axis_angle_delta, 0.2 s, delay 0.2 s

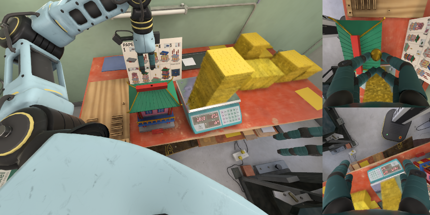R 302 -281 1196, 0 0 -100, -21 98 0, 112, tips 19 -66 131, 19 66 131, -19 66 131, -19 -66 131. L 408 228 1177, 0 2 -100, 82 57 1, 17, tips 18 16 131, 19 -17 131, -19 -5 127, -19 6 127. Base. Head 25 60. Camera 113 28 1467, 45 21 -87, 43 -91 0

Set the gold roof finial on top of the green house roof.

right position: 0.0 0.0 0.0; rotation: 0.99 0.09 0.05 0.1; thumb: 0.0 0.0 0.0; index: 0.0 0.0 0.0; middle: 0.0 0.0 0.0; ring: 0.0 0.0 0.0
left position: -2.3 -6.6 1.3; rotation: -0.56 0.82 -0.14 0.4; gripper: 0.2; thumb: 0.0 -1.3 -0.5; index: 0.0 2.1 -0.9; middle: 0.0 0.8 -0.4; ring: 0.0 -0.8 -0.4
base: 0.0 0.0 0.0
